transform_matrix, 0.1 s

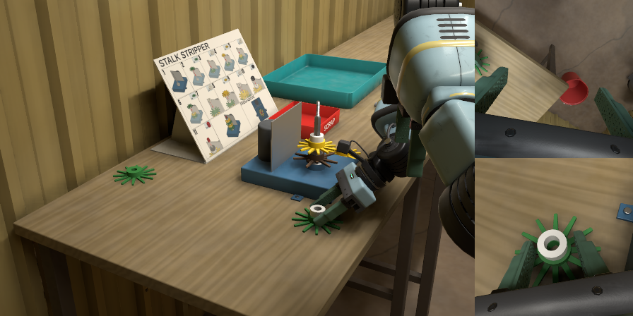R 547 -198 21, 76 9 -64, 13 -99 1, 49. L 428 57 287, 0 0 -100, 0 100 0, 110. Base. Camera 581 824 629, 12 -90 -42, -99 -12 -2
right matrix: 0.639 0.125 0.759 0.547 0.087 -0.992 0.091 -0.198 0.765 0.008 -0.644 0.021; gripper: 0.049
left matrix: -1.000 0.000 0.000 0.428 0.000 1.000 0.000 0.057 0.000 0.000 -1.000 0.287; gripper: 0.110
base: 0.000 0.000 0.000

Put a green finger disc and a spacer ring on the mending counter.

right matrix: 0.641 0.120 0.758 0.548 0.086 -0.993 0.085 -0.198 0.763 0.011 -0.646 0.020
